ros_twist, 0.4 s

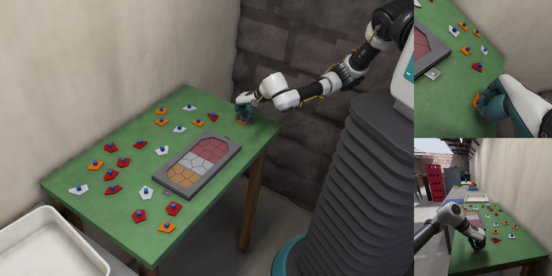R 306 -446 883, -9 -5 -99, 51 -86 0, 1, tips 15 35 124, 16 60 125, 6 44 74, -10 40 66, -21 39 59. Base. Camera 902 539 1726, -31 -70 -64, -92 38 3

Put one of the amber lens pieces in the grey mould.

twist: {linear: {x: 0.002, y: -0.001, z: 0.035}, angular: {x: 0.00, y: 0.00, z: 0.00}}
gripper: {position: 0.000}
thumb: {thumb_x: 0.000, thumb_y: 0.002, thumb_z: -0.001}
index: {index_x: 0.002, index_y: -0.004, index_z: 0.000}
middle: {middle_x: 0.000, middle_y: 0.001, middle_z: -0.009}
ring: {ring_x: 0.000, ring_y: 0.000, ring_z: -0.009}
little: {little_x: 0.003, little_y: 0.000, little_z: -0.010}
cmd_vel: {linear: {x: 0.000, y: 0.000}, angular: {z: 0.000}}
